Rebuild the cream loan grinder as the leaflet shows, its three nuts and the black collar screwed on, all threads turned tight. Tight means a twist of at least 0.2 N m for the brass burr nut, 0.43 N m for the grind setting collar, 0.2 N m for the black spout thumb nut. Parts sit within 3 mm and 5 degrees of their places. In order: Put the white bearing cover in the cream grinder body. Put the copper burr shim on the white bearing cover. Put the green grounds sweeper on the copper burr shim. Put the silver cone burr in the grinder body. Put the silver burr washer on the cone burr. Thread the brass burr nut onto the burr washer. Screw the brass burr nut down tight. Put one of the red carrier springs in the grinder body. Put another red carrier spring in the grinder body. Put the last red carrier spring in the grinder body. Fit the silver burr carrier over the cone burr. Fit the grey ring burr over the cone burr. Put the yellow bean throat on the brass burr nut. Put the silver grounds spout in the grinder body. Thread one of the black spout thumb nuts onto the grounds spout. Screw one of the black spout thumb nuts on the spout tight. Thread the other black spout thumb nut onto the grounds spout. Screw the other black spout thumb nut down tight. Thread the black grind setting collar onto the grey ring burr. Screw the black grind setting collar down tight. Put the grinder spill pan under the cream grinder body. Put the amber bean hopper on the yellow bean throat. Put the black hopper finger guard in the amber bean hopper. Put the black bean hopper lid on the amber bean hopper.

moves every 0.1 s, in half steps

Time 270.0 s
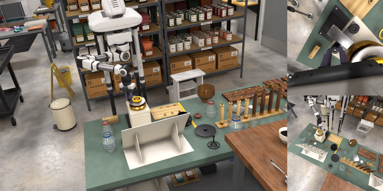C530 R447731656500600500589500455024e367664698

R500500500500504500500
hold
hold
R502500499500526500500
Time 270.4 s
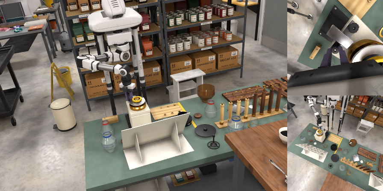C530 R447731656500600500589500454024e367664698

R502500499500548500500
R502500499501538502500e501500498
R500500500501516502500
hold
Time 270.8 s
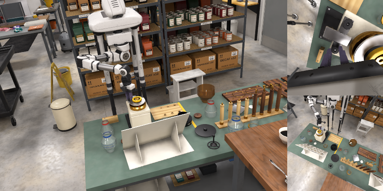C530 R447731656500600500575500434024e367663698

hold
R500500500500540500500
R502500499500582500500
R500500500501600502500
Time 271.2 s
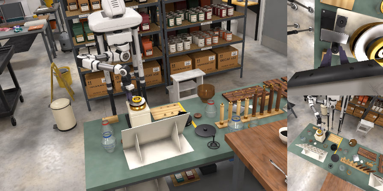C530 R447731656500600500553500415024e367662698

R500500500501592502500
R500500500500558500500
R500500500500524500500
hold
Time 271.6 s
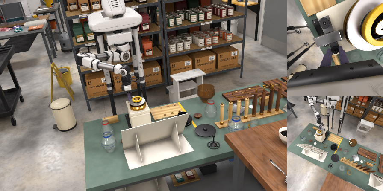C530 R447732656500600500511500401024e367659698

hold
R500500500500524500500
R500500500500546500510
R500500500500536500507
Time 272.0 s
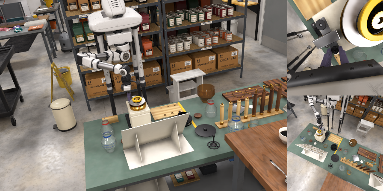C530 R447732656500600500495500400024e368658698

R500500500500514500500
hold
hold
hold
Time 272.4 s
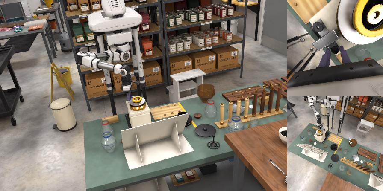C530 R447731656500600500488500401031e368658698

R500500500500494500500
R500498500500460500500e499514496
R500496500500422500500
R500498500500404500500
